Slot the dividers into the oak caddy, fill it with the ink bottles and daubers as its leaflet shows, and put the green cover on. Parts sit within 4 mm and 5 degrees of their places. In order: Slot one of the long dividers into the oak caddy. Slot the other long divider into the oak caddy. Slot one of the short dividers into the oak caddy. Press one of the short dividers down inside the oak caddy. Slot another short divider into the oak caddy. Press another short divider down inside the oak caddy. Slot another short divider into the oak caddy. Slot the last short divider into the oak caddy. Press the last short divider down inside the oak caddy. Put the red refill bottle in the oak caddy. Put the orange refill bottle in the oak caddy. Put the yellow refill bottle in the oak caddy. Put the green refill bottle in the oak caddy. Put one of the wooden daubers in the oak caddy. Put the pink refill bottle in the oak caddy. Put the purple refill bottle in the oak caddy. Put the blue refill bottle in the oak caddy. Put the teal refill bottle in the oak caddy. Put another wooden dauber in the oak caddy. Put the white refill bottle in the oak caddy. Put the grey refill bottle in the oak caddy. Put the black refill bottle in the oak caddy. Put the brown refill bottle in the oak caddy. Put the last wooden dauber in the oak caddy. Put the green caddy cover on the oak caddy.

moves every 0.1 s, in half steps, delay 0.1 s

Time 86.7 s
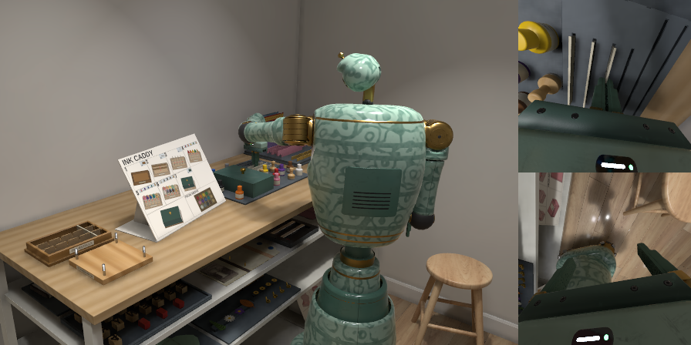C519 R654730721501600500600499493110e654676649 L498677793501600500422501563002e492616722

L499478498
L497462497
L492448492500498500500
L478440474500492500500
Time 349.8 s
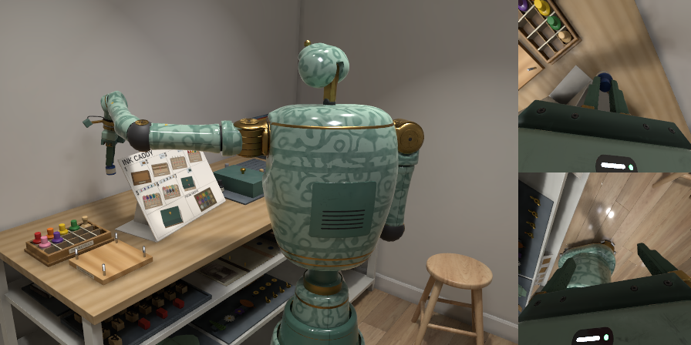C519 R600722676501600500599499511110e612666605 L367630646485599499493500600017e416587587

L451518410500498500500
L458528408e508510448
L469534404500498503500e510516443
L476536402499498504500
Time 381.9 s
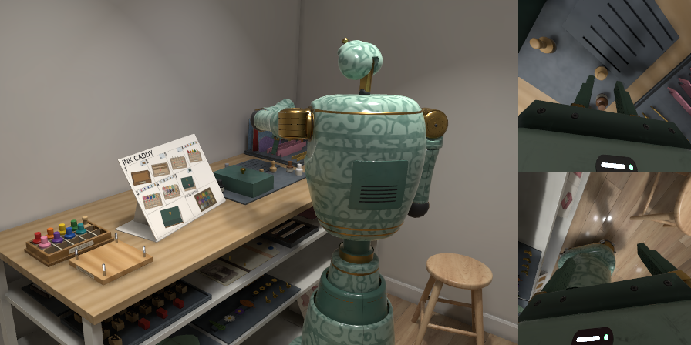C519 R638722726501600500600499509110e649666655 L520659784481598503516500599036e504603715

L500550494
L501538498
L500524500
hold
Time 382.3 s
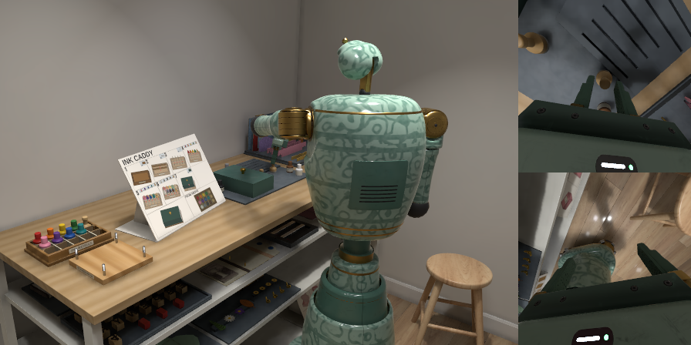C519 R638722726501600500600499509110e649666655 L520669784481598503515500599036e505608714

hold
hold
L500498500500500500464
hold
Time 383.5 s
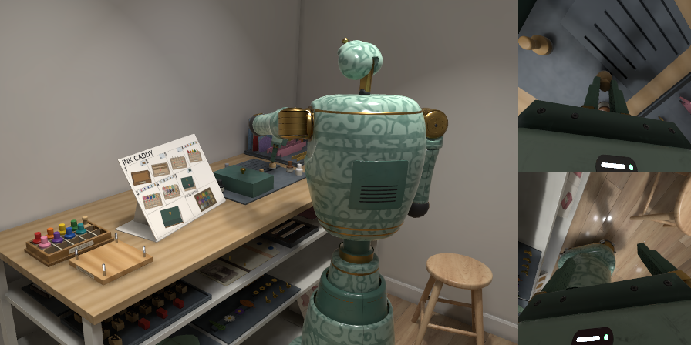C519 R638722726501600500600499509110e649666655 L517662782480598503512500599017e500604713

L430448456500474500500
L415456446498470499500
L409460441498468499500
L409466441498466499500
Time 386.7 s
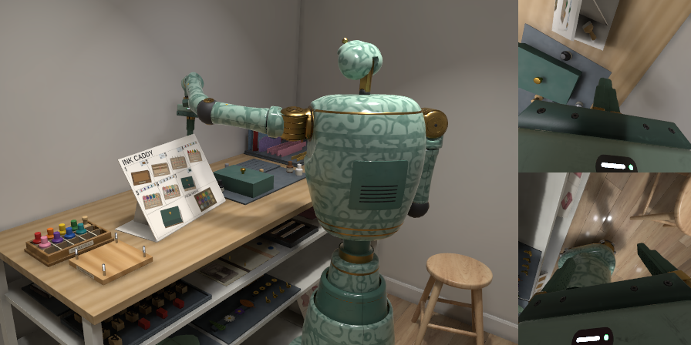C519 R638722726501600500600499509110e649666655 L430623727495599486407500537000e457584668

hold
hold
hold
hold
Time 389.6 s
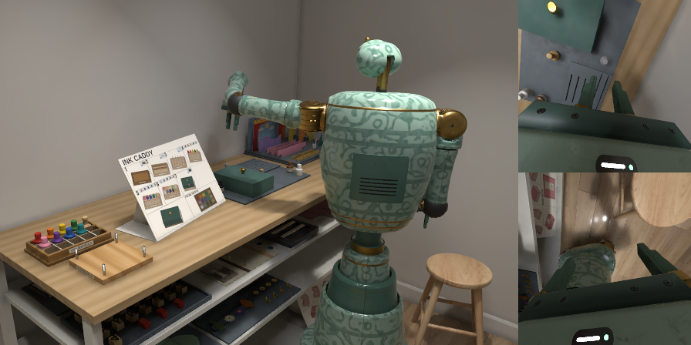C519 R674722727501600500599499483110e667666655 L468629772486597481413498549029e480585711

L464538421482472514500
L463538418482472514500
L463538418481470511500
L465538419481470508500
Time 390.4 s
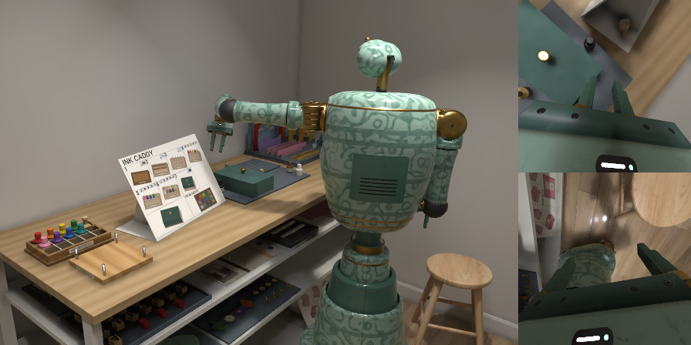C519 R674722727501600500599499483110e667666655 L454644740485586451401491513029e474589697

L467540425480476506500
L468540432480480504500
L470536442484484501500
L471534449486488502500
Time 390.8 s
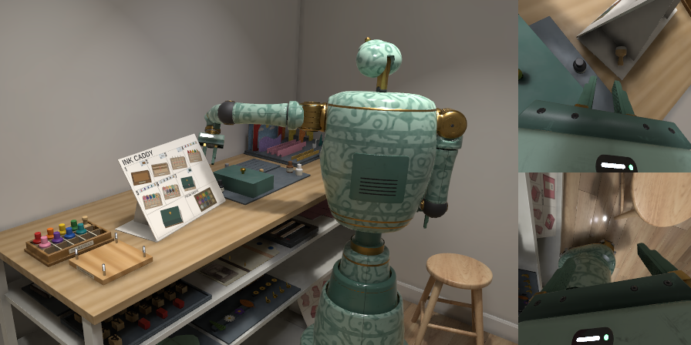C519 R674722727501600500599499483110e667666655 L446654723494576436401488496029e473590693

L473534454488492503500
L473536459488492501500
L472536460488494501500
L471536462488496501500
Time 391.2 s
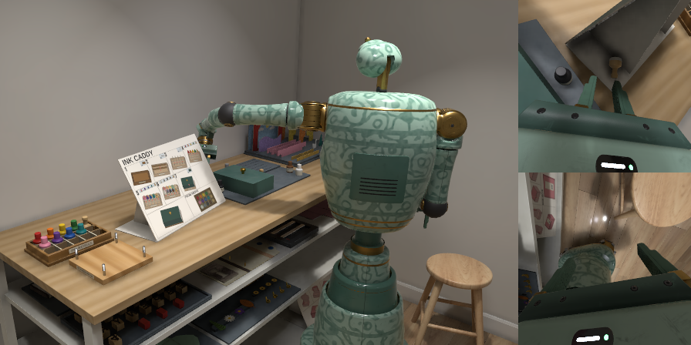C519 R674722727501600500599499483110e667666655 L440662713497570428401487491029e474592696

L472536465490498502500
L475532468492498503500
L482522476495498502500
L489512486496498500500
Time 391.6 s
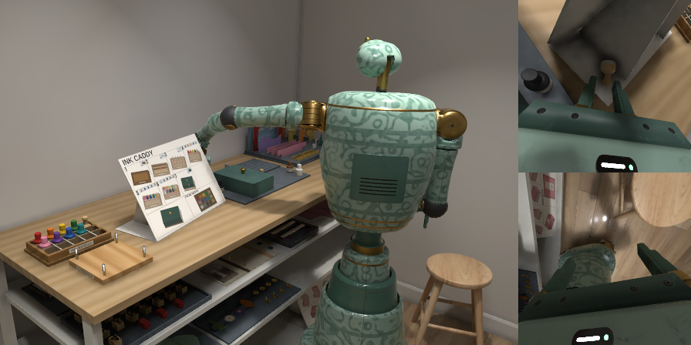C519 R674722727501600500599499483110e667666655 L435668707498565424402485490029e475596699

L494506493
hold
hold
hold
hold
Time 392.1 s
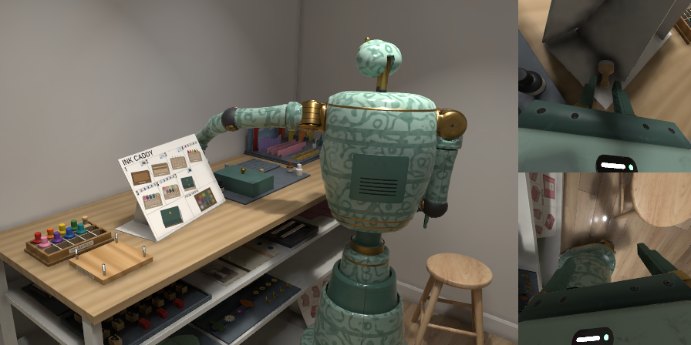C519 R674722727501600500599499483110e667666655 L434669706498564423402485490029e476598701

hold
L503500499
L504500500
hold
L500498500
hold
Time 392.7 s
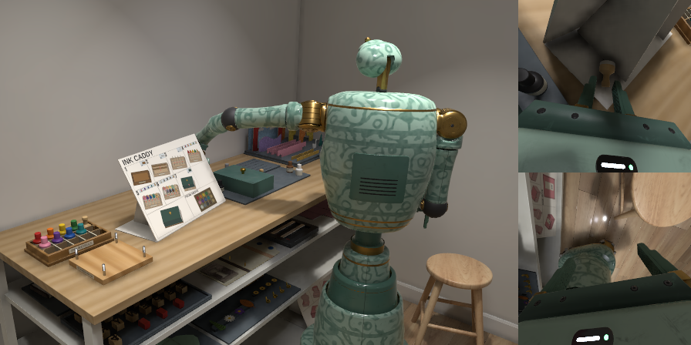C519 R674722727501600500599499483110e667666655 L435669706498564423402485490029e476597701

hold
L497504492502498501500
L493510486
L492516481502496501500
L493522481
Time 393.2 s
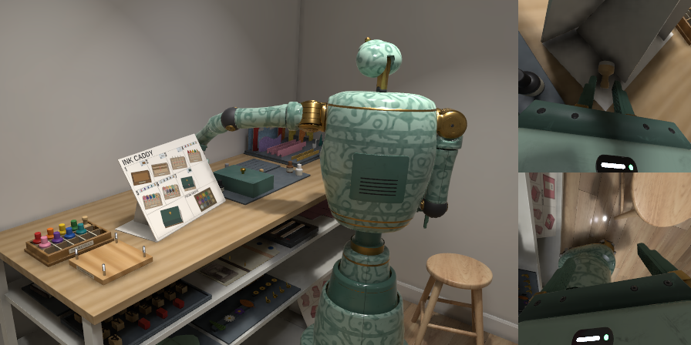C519 R674722727501600500599499483110e667666655 L434671704499564423402485489029e476598701

L494524484
L497524488
L498522490
L499516493
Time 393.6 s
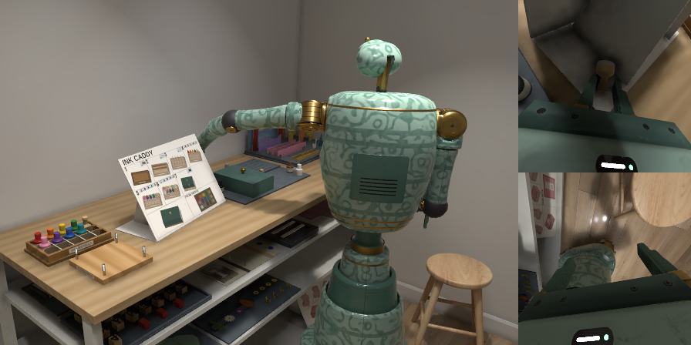C519 R674722727501600500599499483110e667666655 L433676701500565424402485487029e477601702

L498508495
hold
hold
L500500500502500501471
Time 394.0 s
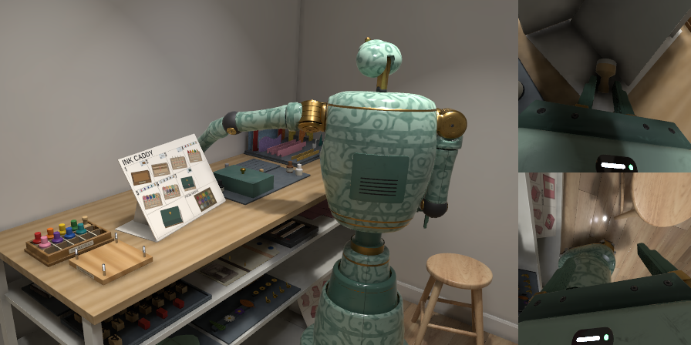C519 R674722727501600500599499483110e667666655 L433678700500565424402485487029e477602702

hold
hold
hold
L500498500
L501490503
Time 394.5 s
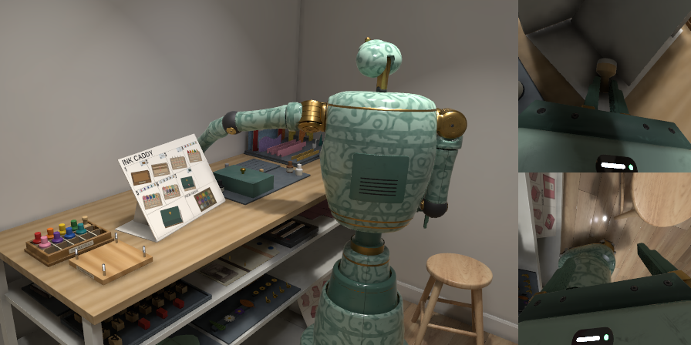C519 R674722727501600500599499483110e667666655 L433678700499565424402484487017e477601702

L503482508
L506472516
L511466523
L517458530
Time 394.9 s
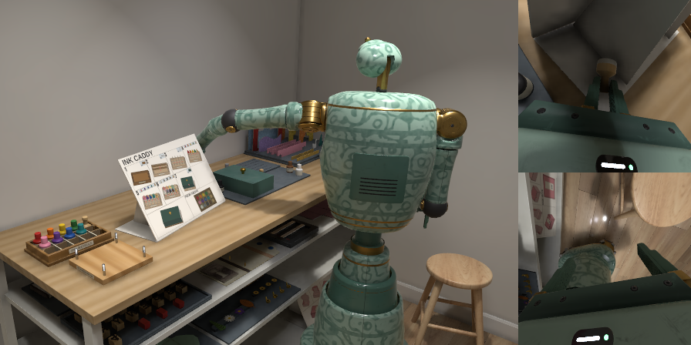C519 R674722727501600500599499483110e667666655 L434673704499565424402484487017e476598700

L521452534501500498500
L528450540505502498500
L530450541509502500500
L533452542512504499500
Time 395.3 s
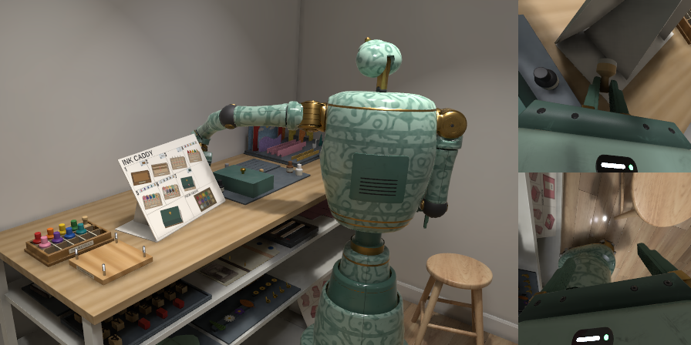C519 R674722727501600500599499483110e667666655 L439662712498569427402485488017e474593697

L536456541514506498500
L532462535514506498500
L527470528512504497500
L517480519510502498500
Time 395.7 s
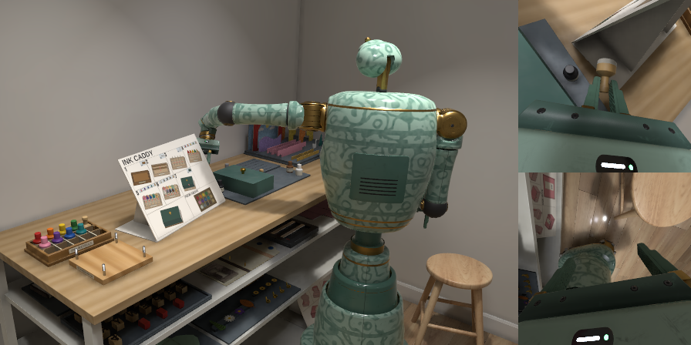C519 R674722727501600500599499483110e667666655 L445655719496575434401487491017e473590692

L512488512
L506494505503500499500
hold
hold
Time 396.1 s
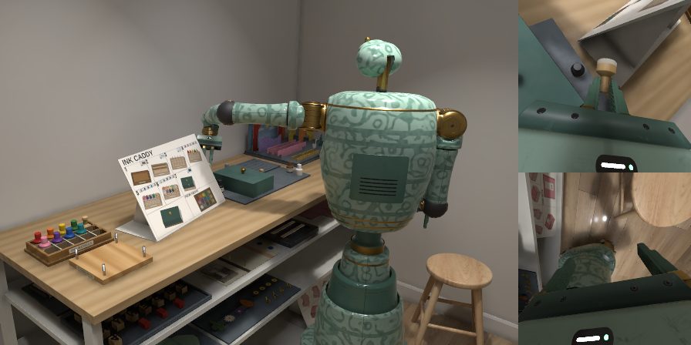C519 R674722727501600500599499483110e667666655 L447653721496578437401488491017e473589691

L507498503504500500500
L517498510509500500500
L530496521519498502500
L540494532527496504500
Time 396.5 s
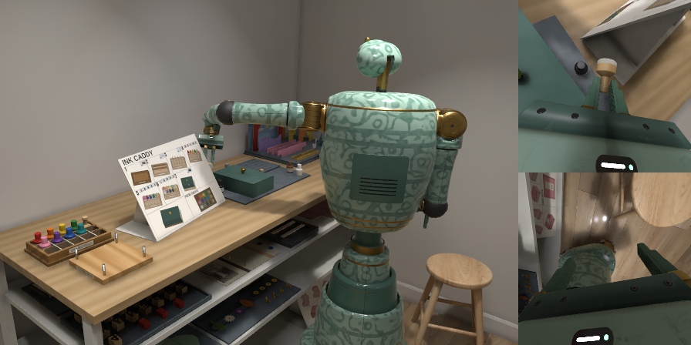C519 R674722727501600500599499483110e667666655 L451652724496582443401488490017e472588688

L548494538533496505500
L553494543536496504500
L556492544538496505500
L556492544538496505500
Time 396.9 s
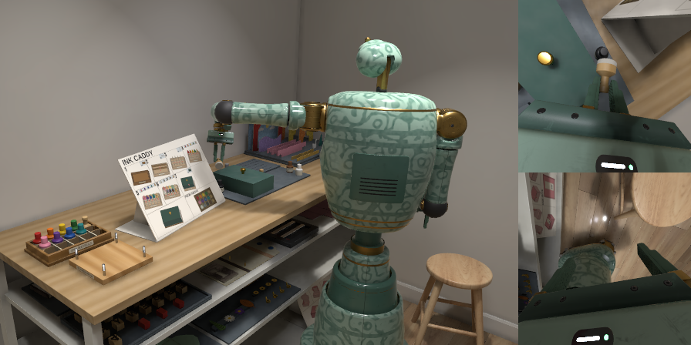C519 R674722727501600500599499483110e667666655 L461651733493594466402487484017e471587681

L556492544538496505500
L556494546538498505500
L556496546538498505500e499508475
L556496546538498505500
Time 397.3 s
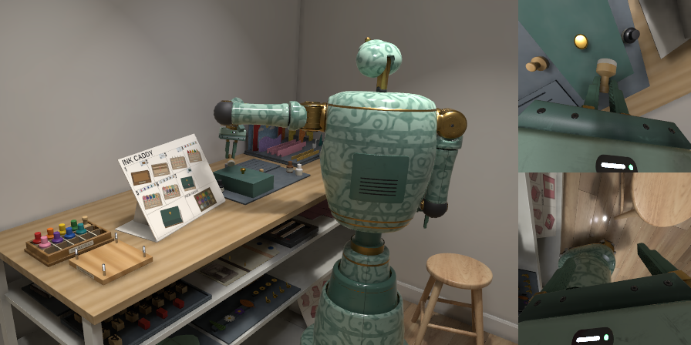C519 R674722727501600500599499483110e667666655 L472650742490599489403488479017e471586677

L556498546538496505500
L556500544539498507500
L556500544539498507500
L554502545539498507500
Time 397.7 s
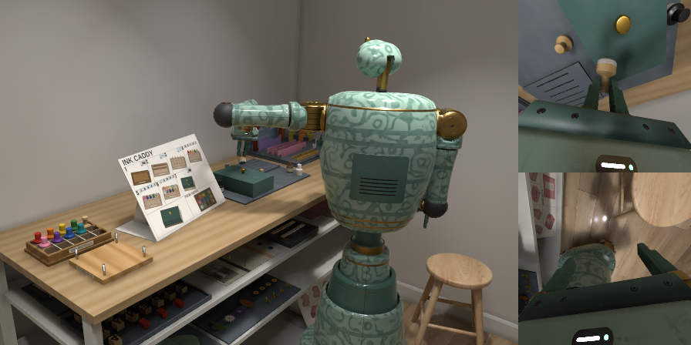C519 R674722727501600500599499483110e667666655 L484650752485597516404489474017e471588674

L554504545537498506500
L555504544537498506500
L555504544539498507500
L555506544538500509500
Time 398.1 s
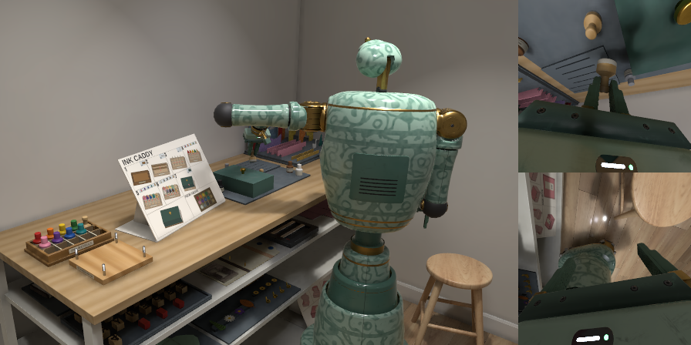C519 R674722727501600500599499483110e667666655 L497651763478587545405492469017e471588678

L555512544538500509500
L555522544536498508500
L548538538532498506500
L541552530528500507500
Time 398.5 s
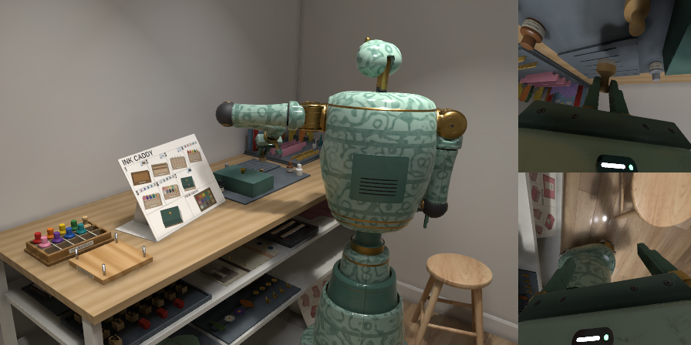C519 R674722727501600500599499483110e667666655 L507654771474573563406495467017e472590687

L532556522522500506500
L524548516515500505500
L515534510510500502500
L508522506506500501500e511506527
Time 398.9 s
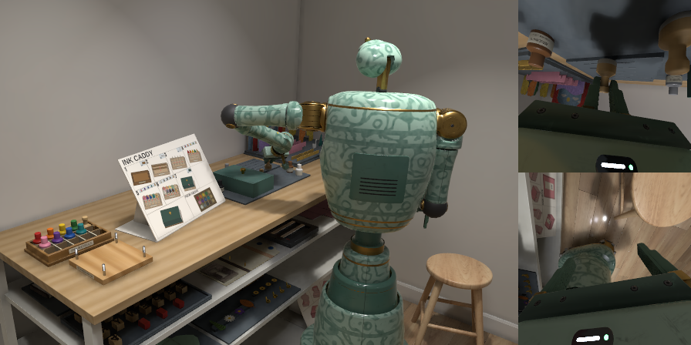C519 R674722727501600500599499483110e667666655 L513666776471562573406496466017e476595702

L505510503
hold
hold
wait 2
L498508499
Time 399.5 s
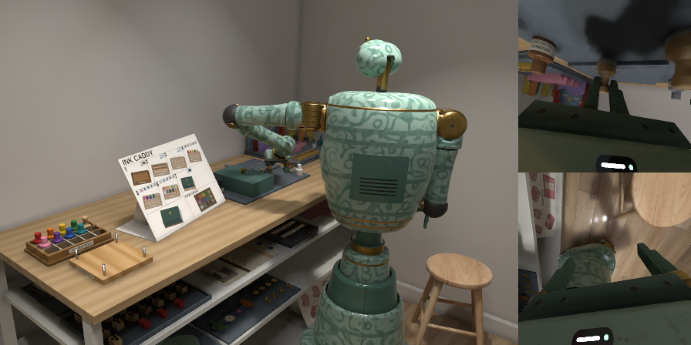C519 R674722727501600500599499483110e667666655 L514667776471561574406497466017e477595704

L498514499
L500516500
L501516498500500500523
L501510498
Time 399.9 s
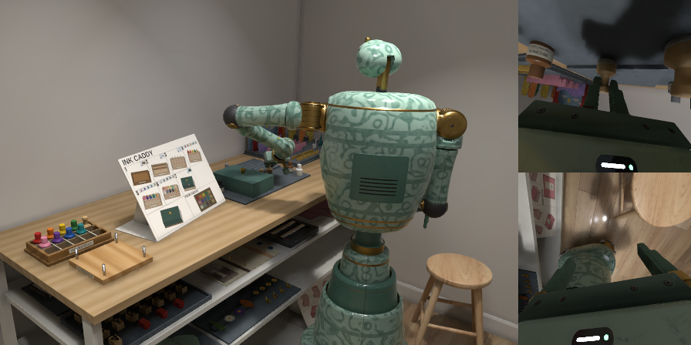C519 R674722727501600500599499483110e667666655 L514670776471561574406497466017e478596705

hold
hold
L501498498
L503492493
L504486486496498500500
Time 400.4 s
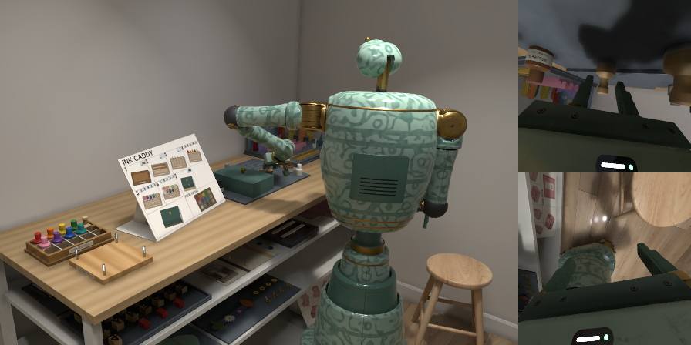C519 R674722727501600500599499483110e667666655 L514671776471561574406497466040e478596706

L507480481490496498500
L509478482485494495500
L505482489477492492500
L502488496472490489500
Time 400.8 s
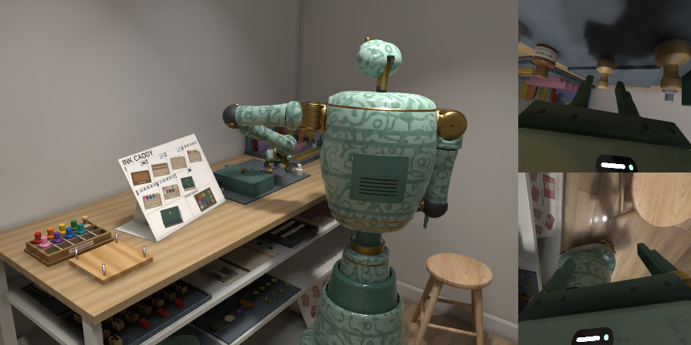C519 R674722727501600500599499483110e667666655 L516667772470568567407496463040e477594704

L500490500469488485500
L500490500469488485500
L502490501469488485500
L501492503469488485500
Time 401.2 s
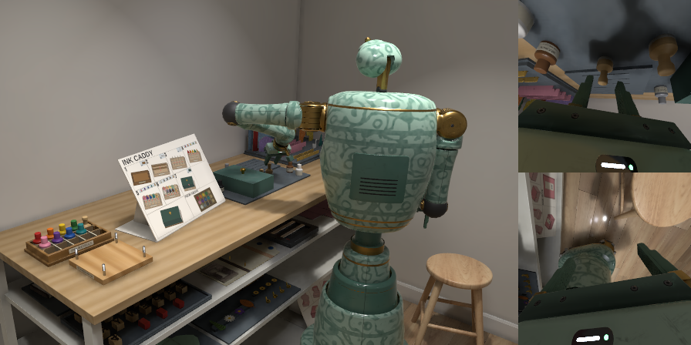C519 R674722727501600500599499483110e667666655 L516665772473584548410497456040e477592705

L497492505470488484500
L497494505471488482500
L497494505471486482500
L497494505471486482496
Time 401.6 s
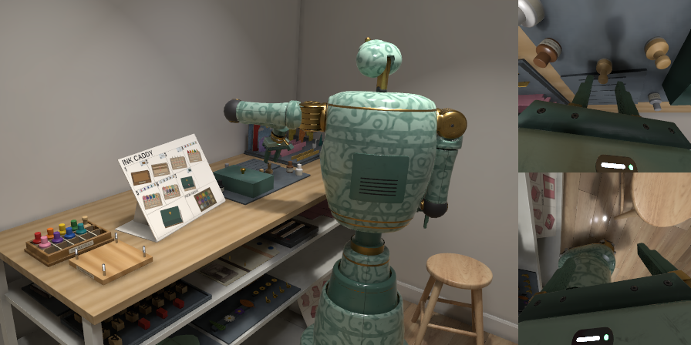C519 R674722727501600500599499483110e667666655 L515663773481595526414497449040e479590709

L498494504472488480500
L498496504473488478500
L498496504473486478500
L499496502474486479500
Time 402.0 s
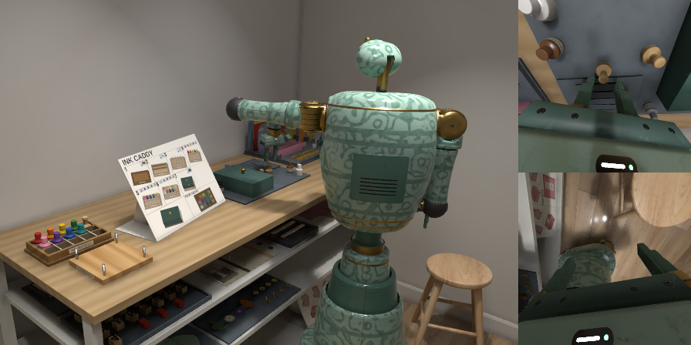C519 R674722727501600500599499483110e667666655 L515662774495600504419498441036e481589713

L499496502476488480500
L497498501478490481500
L498498499484492486500
L500498500491494491500
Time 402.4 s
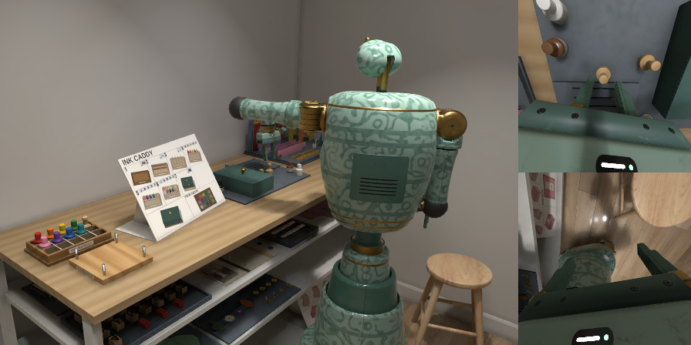C519 R674722727501600500599499483110e667666655 L515662775509599489424499435036e483589716

hold
hold
hold
L501508498
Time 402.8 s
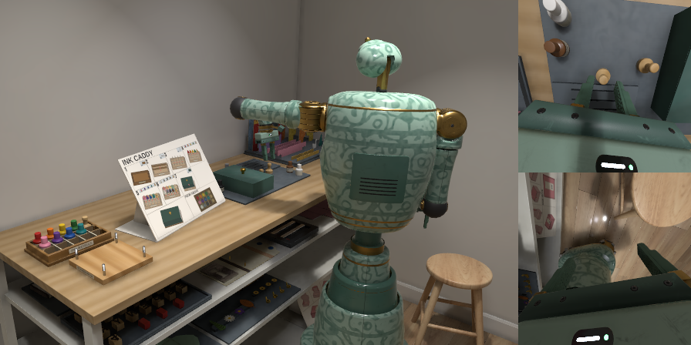C519 R674722727501600500599499483110e667666655 L515662775513598485426500433036e484590717

L501518498e504498506
L500528500
L499534502
L500530500
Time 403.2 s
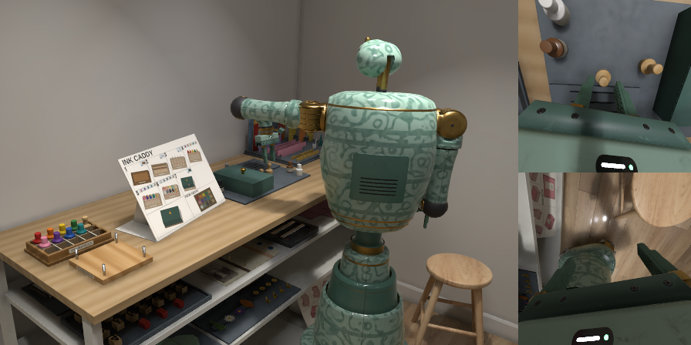C519 R674722727501600500599499483110e667666655 L515665775513598485426500433036e484590718

L501518498
L501508498
hold
hold
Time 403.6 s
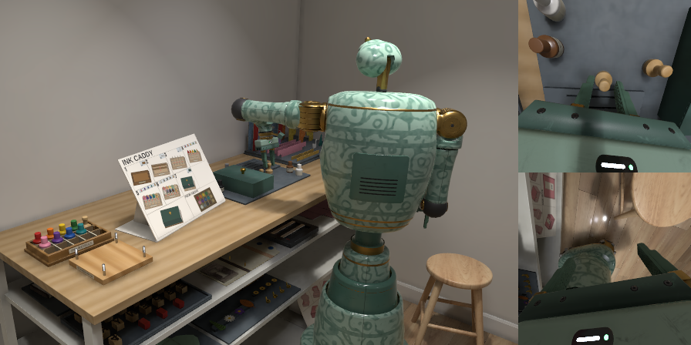C519 R674722727501600500599499483110e667666655 L515670775513598485426500433036e485591719

L500498500500500500464
hold
hold
hold
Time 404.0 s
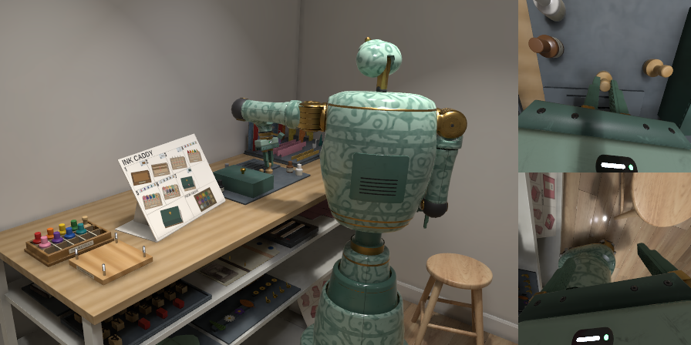C519 R674722727501600500599499483110e667666655 L515670775513598485426500433017e485591719

hold
L500490500
L498478499
L492460494
L483448490500496500500
L459446479498490499500
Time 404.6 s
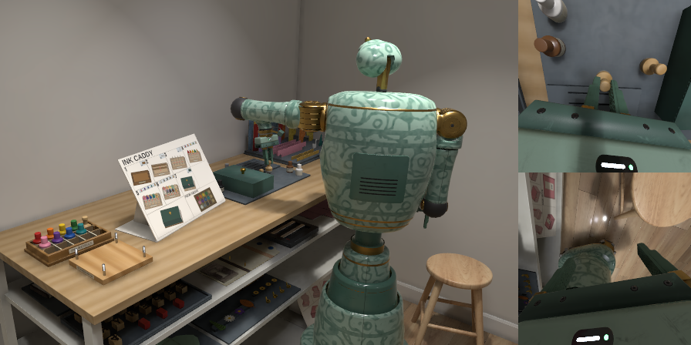C519 R674722727501600500599499483110e667666655 L514665775513598485426500433017e484590717

L438450468496488498500
L423456461497484496500
L415462460499482497500
L411466458498482499500
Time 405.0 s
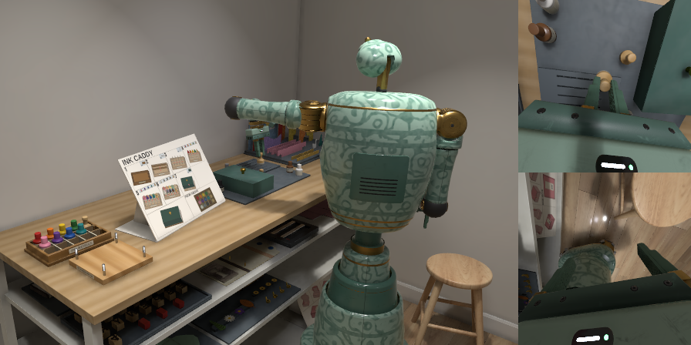C519 R674722727501600500599499483110e667666655 L500654768516598486433501425017e476588703

L411468458496482498500
L413468459496480498500
L411468460496480498500
L410466462498480499500
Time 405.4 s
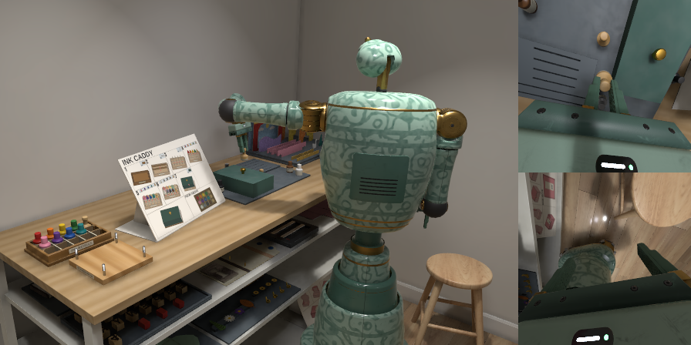C519 R674722727501600500599499483110e667666655 L481647759520597487445500417017e473588693

L410464462498478499500
L413464463497478496500
L414466466497478496500
L420472469497478496500
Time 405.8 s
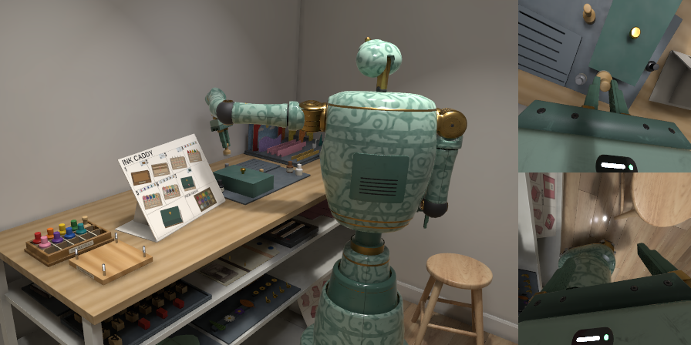C519 R674722727501600500599499483110e667666655 L462639751524596490459501409017e472588688

L429480473496478498500
L441486481498480499500
L455490488498484499500
L470496493498490499500
